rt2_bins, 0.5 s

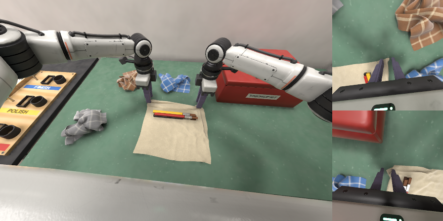R 523 -118 820, 0 0 -100, -100 1 0, 28. L 534 133 819, 0 0 -100, 100 -2 0, 30. Base. Head 6 54. Camera 142 7 1267, 58 6 -81, 10 -99 0

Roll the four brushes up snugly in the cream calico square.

0 127 128 126 128 128 128 199 127 128 126 128 128 128 201 128 128 128 128 128
